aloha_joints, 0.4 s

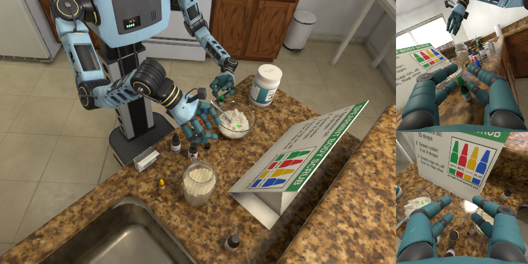R joints 49 13 -15 90 40 -85 79, 656 -119 1135, 62 45 -64, 59 -81 0, 36, tips 19 -26 131, 19 26 131, -19 26 131, -19 -26 131. L joints -16 26 -3 103 130 -48 -40, 457 143 971, 57 -81 14, -70 -57 -43, 15, tips 18 16 131, 19 -15 131, -19 -18 131, -19 16 131. Torso joints 751. Base. Camera 927 -445 1681, -42 43 -80, 64 76 7
[-0.275, 0.451, -0.055, 1.801, 2.261, -0.839, -0.701, 0.14, 0.018, 0.016, 0.131, 0.019, -0.015, 0.131, -0.019, -0.018, 0.131, -0.019, 0.016, 0.131, 0.858, 0.222, -0.260, 1.573, 0.690, -1.488, 1.374, 0.32, 0.019, -0.026, 0.131, 0.019, 0.026, 0.131, -0.019, 0.026, 0.131, -0.019, -0.026, 0.131, 0.751, 0.000, 0.000, 0.000]

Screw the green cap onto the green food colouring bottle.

[-0.117, 1.005, -0.293, 2.128, 1.712, -0.463, 0.125, 0.21, 0.018, 0.020, 0.131, 0.019, -0.020, 0.131, -0.019, -0.020, 0.131, -0.019, 0.020, 0.131, 0.858, 0.222, -0.260, 1.571, 0.690, -1.486, 1.373, 0.32, 0.019, -0.026, 0.131, 0.019, 0.026, 0.131, -0.019, 0.025, 0.131, -0.019, -0.026, 0.131, 0.752, 0.000, 0.000, 0.000]
